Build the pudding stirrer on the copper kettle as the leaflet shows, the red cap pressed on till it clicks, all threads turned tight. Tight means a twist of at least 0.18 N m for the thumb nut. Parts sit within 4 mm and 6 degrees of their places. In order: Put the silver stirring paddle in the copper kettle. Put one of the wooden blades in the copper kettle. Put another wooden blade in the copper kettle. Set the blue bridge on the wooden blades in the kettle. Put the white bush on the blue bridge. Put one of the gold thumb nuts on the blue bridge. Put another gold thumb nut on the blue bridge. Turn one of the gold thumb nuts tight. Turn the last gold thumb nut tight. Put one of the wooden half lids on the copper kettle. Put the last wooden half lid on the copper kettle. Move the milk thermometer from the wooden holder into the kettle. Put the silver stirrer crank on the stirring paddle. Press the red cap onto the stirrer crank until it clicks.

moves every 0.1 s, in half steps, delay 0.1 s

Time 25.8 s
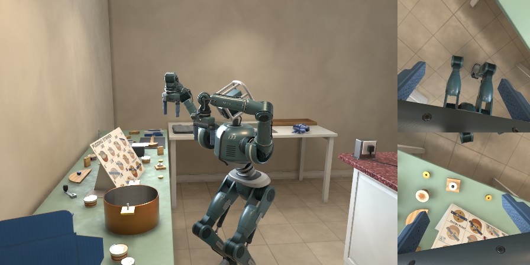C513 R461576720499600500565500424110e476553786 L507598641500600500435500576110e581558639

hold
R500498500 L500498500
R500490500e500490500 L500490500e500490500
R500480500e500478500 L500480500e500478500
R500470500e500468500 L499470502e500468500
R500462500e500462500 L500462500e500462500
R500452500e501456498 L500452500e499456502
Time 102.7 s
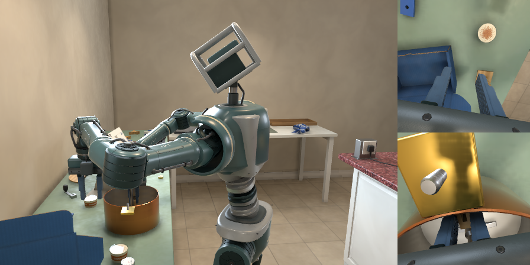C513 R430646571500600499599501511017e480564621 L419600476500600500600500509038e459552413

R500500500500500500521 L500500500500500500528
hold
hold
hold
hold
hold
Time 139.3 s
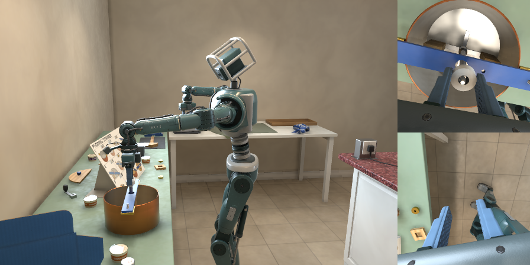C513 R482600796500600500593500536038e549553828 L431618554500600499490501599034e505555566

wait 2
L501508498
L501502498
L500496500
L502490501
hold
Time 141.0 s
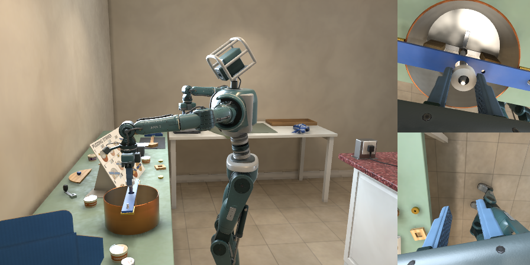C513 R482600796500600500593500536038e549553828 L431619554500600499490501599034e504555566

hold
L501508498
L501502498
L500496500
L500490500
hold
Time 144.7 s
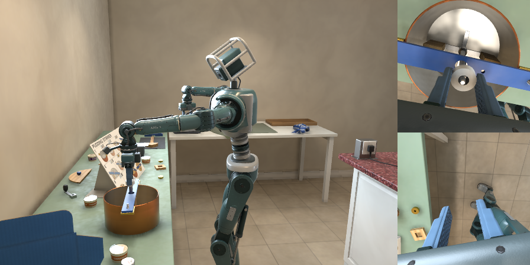C513 R482600796500600500593500536038e549553828 L431618554500600499490501599034e505555566

L499490502
hold
hold
hold
L499506502
L499512504
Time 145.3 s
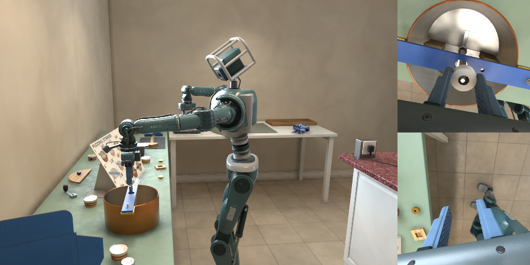C513 R482600796500600500593500536038e549553828 L431617554500600499490501599034e505555566

L499516504
L499516502e495494503
hold
hold
hold
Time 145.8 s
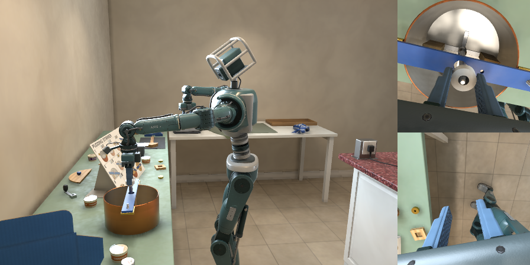C513 R482600796500600500593500536038e549553828 L431619554500600498490502599034e504554566

hold
L502508501
L502502501
L499496502502500499500
L499492502
L499492502
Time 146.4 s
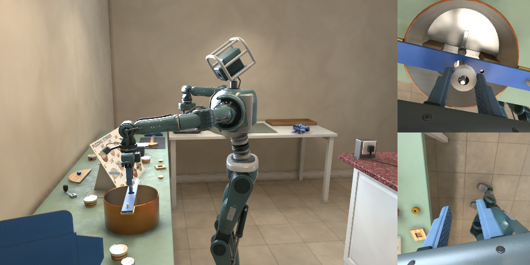C513 R482600796500600500593500536038e549553828 L431618554500600499490501599034e504554566

hold
L500498500
hold
L500500500
L499506502
L497512503
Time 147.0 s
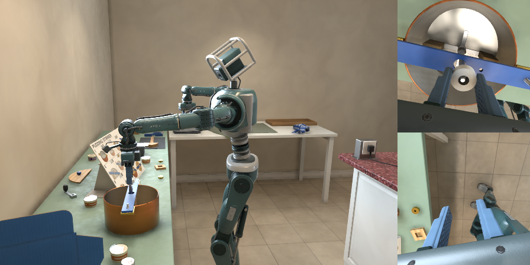C513 R482600796500600500593500536038e549553828 L431618555500600499490501599034e504554566

L497516503
L497516503
hold
hold
hold
L499510502
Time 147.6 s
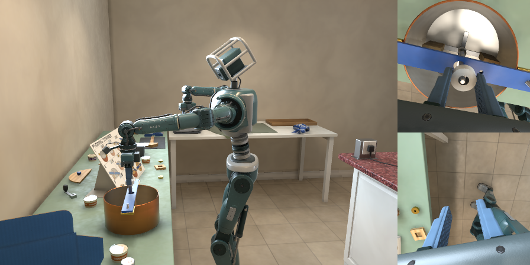C513 R482600796500600500593500536038e549553828 L431619555500600498490502599034e504554567

L499504502
L499496502
L499492504
L499490504
hold
L499498502
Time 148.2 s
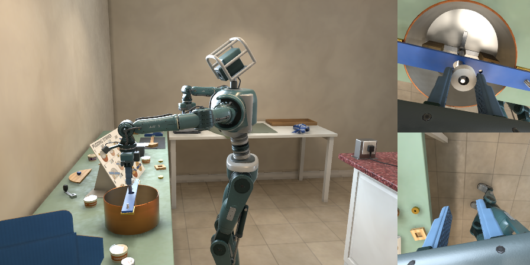C513 R482600796500600500593500536038e549553828 L430617555501600499490501599034e504554567

hold
hold
L502500499
L506500495
L507500492
L505500491
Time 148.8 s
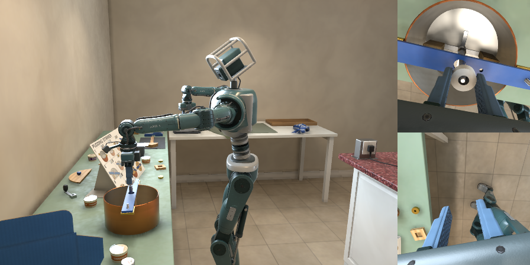C513 R482600796500600500593500536038e549553828 L431617554501600500490500599034e505554566

L502500492
hold
hold
hold
L502506501
L502512501
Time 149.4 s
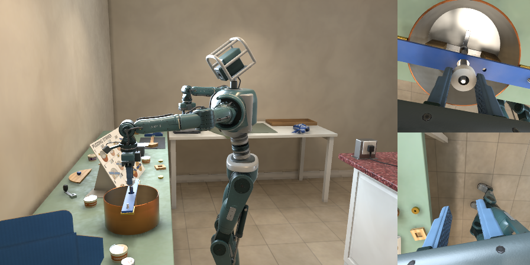C513 R482600796500600500593500536038e549553828 L432618553500600500490501599034e505555566

L502516501
L500516500
hold
hold
hold
L503510497
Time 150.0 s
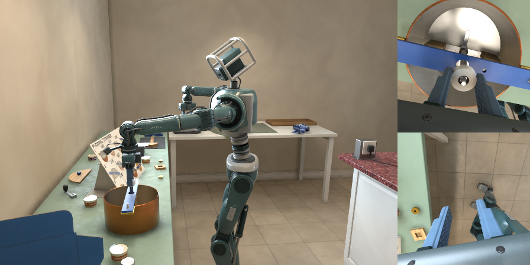C513 R482600796500600500593500536038e549553828 L432619553500600499490501599034e505555566

L503506497
L501498498
L500488500
hold
hold
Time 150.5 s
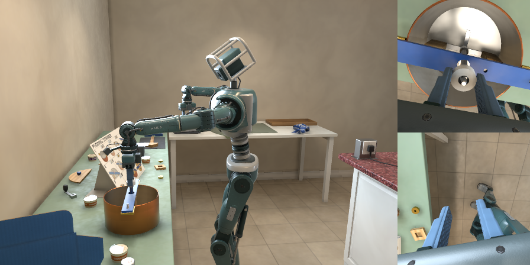C513 R482600796500600500593500536038e549553828 L432618553500600499490501599034e505555566

L500500500
hold
hold
L502500501
L502500501
hold
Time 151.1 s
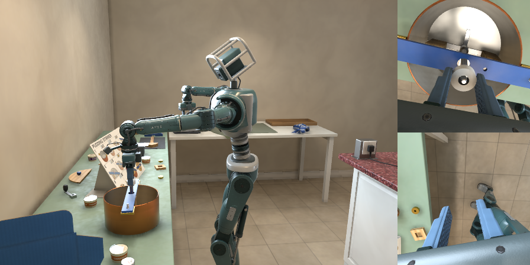C513 R482600796500600500593500536038e549553828 L432618553501600499490501599034e506555566

hold
L499502502
L499504502
L500506500
L500506500
L502508501
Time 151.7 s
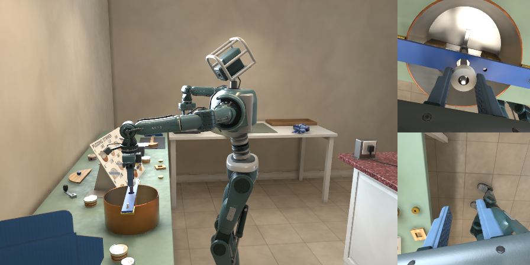C513 R482600796500600500593500536038e549553828 L432619553500600499490501599034e506555566

hold
L500504500
L500502500
hold
hold
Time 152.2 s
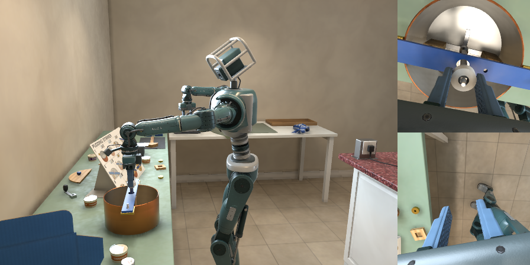C513 R482600796500600500593500536038e549553828 L432620553501600499490501599034e506555566

L499510498
L497520497
L497526497
L499526498
L499524498
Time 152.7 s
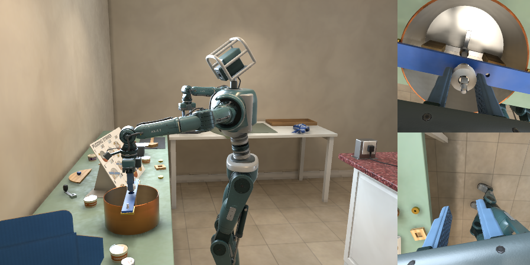C513 R482600796500600500593500536038e549553828 L432625553501600500490500599034e504556566

L500520500
L499518502
L499516502
L500510500
hold
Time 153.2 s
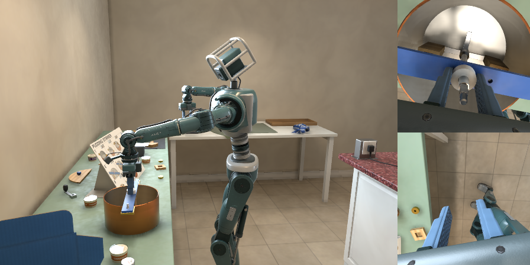C513 R482600796500600500593500536038e549553828 L432628553500600499490500599034e504557566

hold
L500506500
L500502500
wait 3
E492500
E468500
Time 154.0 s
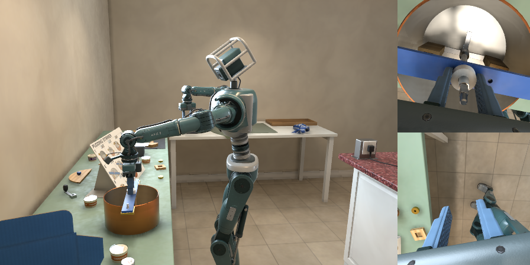C513 R482600796500600500593500536038e549553828 L432628553500600500490501599034e504557566

E435500
E403500
E384500
E382500
E399500
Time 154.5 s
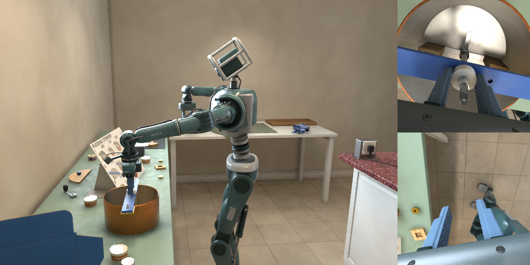C513 R482600796500600500593500536038e549553828 L432628553500600500490501599034e504557566

E432500
hold
hold
hold
hold
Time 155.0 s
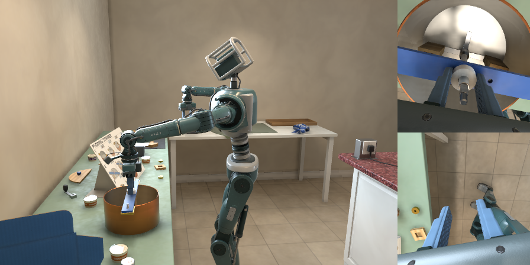C513 R482600796500600500593500536038e549553828 L432628553500600500490501599034e504557566

hold
hold
R500500500500500500516 L500502500500500500522
hold
hold
hold
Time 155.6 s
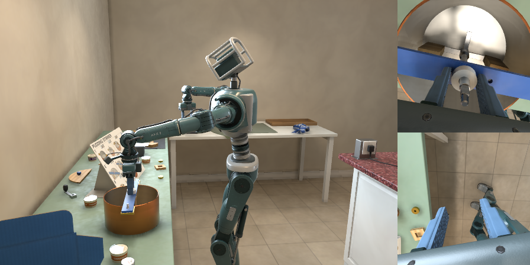C513 R482600796500600500593500536054e549553828 L432628553500600500490501599048e504557566

hold
hold
hold
R493504494500496500500 L500490500
R486512487500488500500 L500476500
R472524475500476500500 L500452500
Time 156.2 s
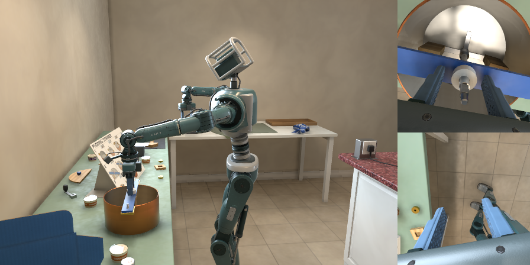C513 R480601794500600500592500540054e547553828 L432626553500600500490500599056e504556566

R459534461500466500500 L500430500
R442546446500454500500 L504416509
R429556435500442500500 L510414524
R421562427498434501500 L522434556
R417564423498432501500e387498455 L532462589
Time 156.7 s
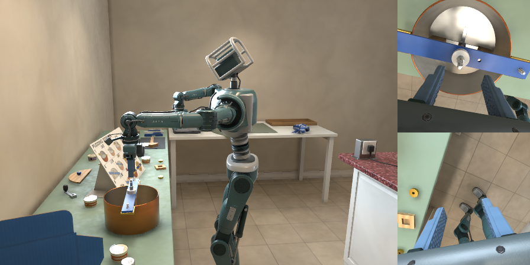C513 R465614780501600500566499575054e526550823 L434606559500600499490501599056e509555564

R415566423499432503500 L540484609
R415566423499432503500 L543490614
R417566424499432503500 L545492616
R418564426499434503500 L543492616
R429562437499444503500 L543492616
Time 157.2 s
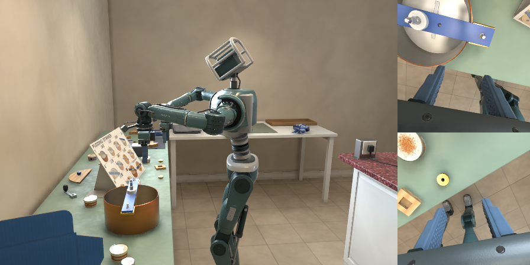C513 R443631761501600500511500599054e499556807 L445603587499600499490501599056e515558563

R446560451499456503500 L543492616
R468552472501474502500 L539492607
R486540488501488502500 L536494593
R495524498 L526496570e480484509
L518498547e485484506
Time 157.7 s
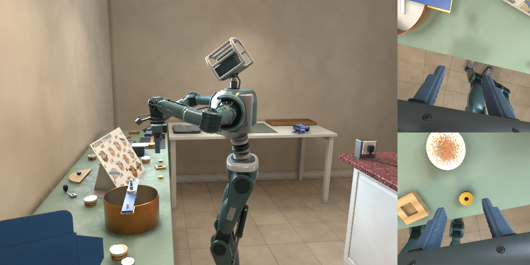C513 R436643753500600500489500599054e491563798 L454600612500600499490501599056e511555564

L508498525
hold
hold
hold
R503506501500496500500
R507512501500490500500
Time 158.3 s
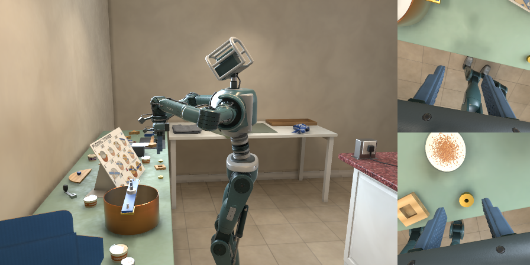C513 R436643754500600500488500599054e491563798 L455600615500600500490500599056e509554564

R512524503500482500500
R512534503500476500500
R512542503500478500500
R510542502500484500500
R504540500500492500500
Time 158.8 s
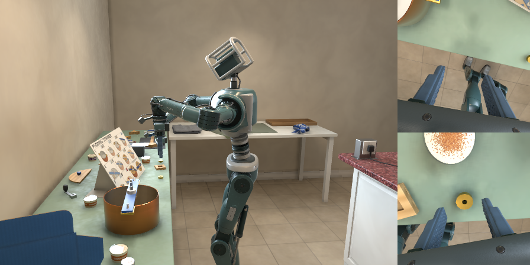C513 R439652754500600500472500596054e492567798 L455600615500600500490500599056e509554564

R500538500
R500532500
R500524500
R500514500
hold
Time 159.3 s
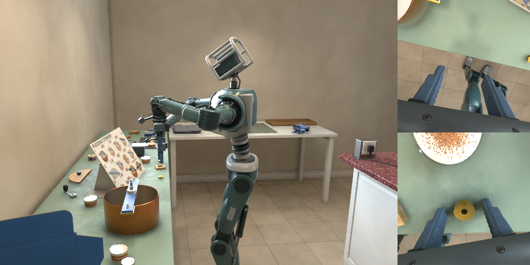C513 R439659754500600500471500596054e491571796 L455600615500600500490500599056e510554564

hold
hold
R500500500500500500460 L500500500500500500497
R500500500500500500460
R500500500500500500460
R500500500500500500460
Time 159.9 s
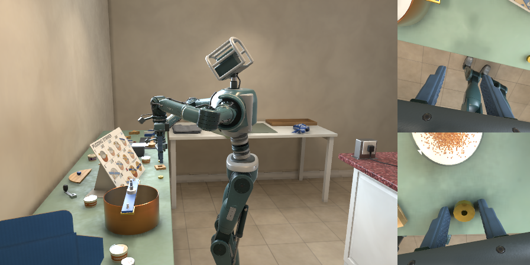C513 R439659754500600500471500596034e491571796 L455600615500600500490500599053e510554564

R500500500500500500466
hold
R500492500 L498504505
R500480500e499484503 L498510516500502500500
R500456500e501470508 L496522537498504501500
